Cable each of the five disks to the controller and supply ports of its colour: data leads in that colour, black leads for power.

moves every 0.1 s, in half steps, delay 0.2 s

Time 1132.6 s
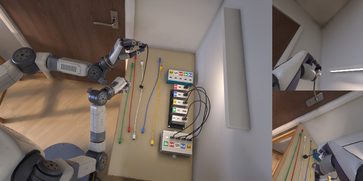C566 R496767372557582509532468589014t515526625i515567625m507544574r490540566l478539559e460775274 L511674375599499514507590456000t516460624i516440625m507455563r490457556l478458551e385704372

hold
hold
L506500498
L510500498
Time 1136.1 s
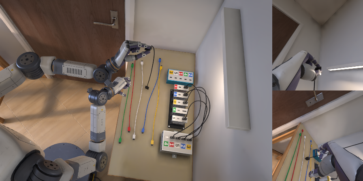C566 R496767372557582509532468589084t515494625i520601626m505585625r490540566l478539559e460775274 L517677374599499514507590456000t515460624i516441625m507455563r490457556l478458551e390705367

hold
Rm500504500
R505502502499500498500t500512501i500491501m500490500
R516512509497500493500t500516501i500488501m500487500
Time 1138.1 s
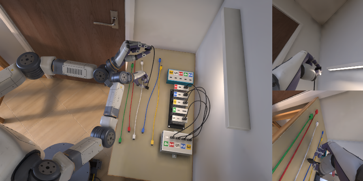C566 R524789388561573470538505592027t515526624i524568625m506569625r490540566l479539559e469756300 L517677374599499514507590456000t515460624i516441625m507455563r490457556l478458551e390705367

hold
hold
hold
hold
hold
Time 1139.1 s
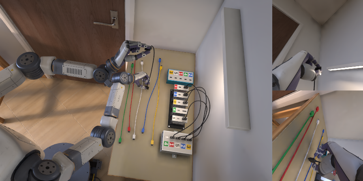C566 R526792387560573468542505591020t515529624i524564626m506565625r490540566l479539559e469756300 L517677374599499514507590456000t515460624i516441625m507455563r490457556l478458551e390705367

Rt500503500m500495500
Rt500502501i500495500m500495500 L500500500
Rt500503501i500494500m500495500
Rt500504500i500494500m500495500
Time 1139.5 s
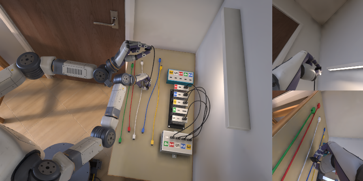C566 R528793386560573468542505591011t515533624i524558626m506559625r490540566l479539559e470756300 L517677374599499514507590456000t515460624i516441625m507455563r490457556l478458551e390705367

Rt500506500i500494500m500495500
Rt500503499i500497499m500499499
Rt501514496i498492497m499494497r500500499l500500499
Rt502525491i497487495m499489495r500500497l500500497
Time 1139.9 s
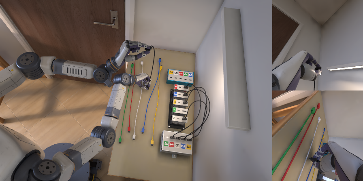C566 R528793387560573468542505591006t515534625i524554626m507555626r490540566l479539559e470756300 L517677374599499514507590456000t515460624i516441625m507455563r490457556l478458551e390705367

R502498499t504531487i496484493m499485493l501500497 L497500499t501492497
R502480499t504530487r500500497 L487506494505504502500
R503458497499502503500r500500497l501501498 L472512489513508506500e467494532
R510432492498504507500t504530487i493487495l501501498 L455522483523512508500e443488548
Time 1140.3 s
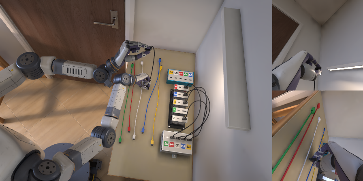C566 R528792386560573468542505591003t514535625i527551625m509555626r490540563l479539557e470756300 L516677373599499513507590457000t516460624i516440625m507455563r490457556l478458551e389705368

R518416485497506514500r500500497l500500498 L441530476530516510500
R533402470493508526500i494486494r500500497l500500498 L436542467540516510500t501491497i501509497
R547402456489512539500 L437548460548516507500t501489496i501511496
R560410444488516547500t505530487i497484493r500501498l500501498 L443556458555514504500t502486495i502513495
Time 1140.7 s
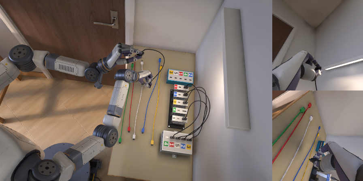C566 R531777383552578464545512589003t513536625i523552626m510555626r490540559l479540554e474751301 L506683368600503504498597476000t516460624i516440625m507455563r490457556l478458551e378703378

R564424439489514549500 L451558457558510501500t502484494i503515494e460486524
R569428435494504545500e555420502 L462558457559506496500t502482493i503517493e475488514
R576428430501492536500t505532487m495484492r499501499l500501499 L470558456559504492500t502481492i503519492e490490506
R576432432514476518500 L477558457560502489500
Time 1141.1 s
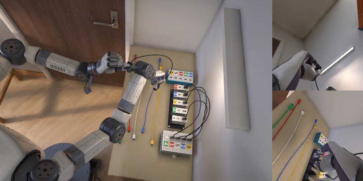C566 R542761371522587456544532584002t513536625i527549625m510556626r490541558l479541552e484736304 L495694360600503499497599515000t516459624i516441625m507455563r490457556l478458551e369702383

R570450436525462503500 L483560457560500488500
R558458452531456490500t507524491i493489496m500486493r500501499 L490554463556498485500
R548470462530458484500t508525489i493488495m501485493e516522459 L495554465554498483500t502484494i503516494e520506490
R534480472527462481500t507524490i493488495m501486493r500501499e512530442 L497548471547498484500t501491497i501510497m500500499e521504488
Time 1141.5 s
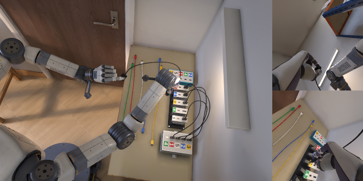C566 R556749359525593474522521595000t510540624i527550625m504554626r490542557l478541551e494734294 L491705352600494499505585553000t515459623i516441624m507455563r490457556l478458551e369703383

R526486479525468482500t507520493i494489496m499487494r500501499 L499538477539498485500i501509497e515504490
R519494482518478486500t508520492i495489495m496487493 L501532480528498489500t501492498i501508498e514510492
R513492490513486490500t510516495i497491497m496489495 L502520489519498493500e509504495
Rt510511497i498495498m498492496r500500501 L500510496m500500501
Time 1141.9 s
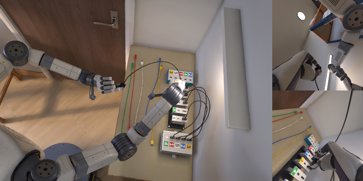C566 R563746355539592497501503600000t506542623i524547625m507553626r490543556l478541551e496740284 L491713346599484498512566574000t515460624i516440625m507455562r490457556l478458551e373704381

R500496500501496497500t509507499i498498499m500494498r500499502l501499502 L500500500504500499500
Rt509508498i498495498r500499503l501499503 L499502498
R502502499500500500500t509510497m500493497r500499503
Rt508512496i497493497
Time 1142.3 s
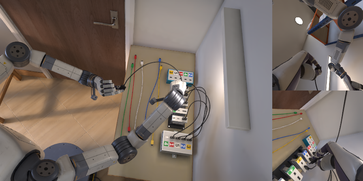C566 R563745354542591500497501600000t508540624i525550626m507552626r490542558l479541553e496741283 L491715346598482498513562577000t515460624i516440625m507455563r490457556l478458551e374704380

R500500500
Rt508514496i497491497m499492496r500500499l500500499
hold
Rt508516495i496490496m499491495r500501499
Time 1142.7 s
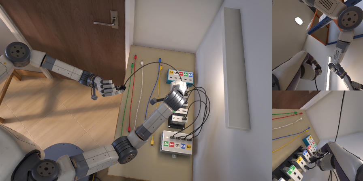C566 R563745354542591500498501600000t508541624i525550626m507552626r490541560l479540554e496741283 L491715346598483498513562577000t515460624i516440625m507455563r490457556l478458551e374704380

R500502500503504497500t508517494m499490495r500501499l500501499
R500502500510512492500t508518494i495489496r500501499
R499504498515520483500t509519493m498489494r500501498l500501499
R500506496521528477500
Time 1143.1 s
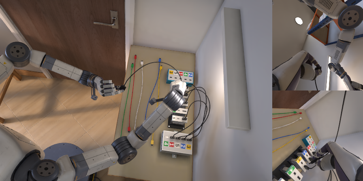C566 R563745354544590501501498600000t508541624i524550626m507552626r490542558l478541553e495743282 L491715346598483498513563577000t515460624i516440625m507455563r490457556l478458551e374704380

R500508494526534473500
R502508493528538472500t511521492i497490495m499489494l500500499
R504508494527538470500t511523491i496489495m500488494
R505510492529536469500t512524490
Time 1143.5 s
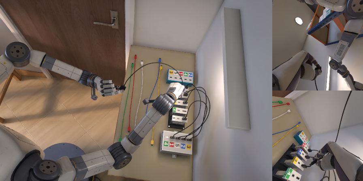C566 R564746353559580504521480596000t505542623i524547624m505551625r490543557l478542552e487755277 L491715346598483498513562577000t515460624i516440625m507455563r490457556l478458551e374704380

R506514489529536469500t512522492i496492496m499489494
R511516485529538469500t511513496i499498499m497491496l501500501
R522522479527538470500t511507499i501500500m497493497r500499501
R534534467523536472500t511505500i502500501m498493497r500499503l501499503
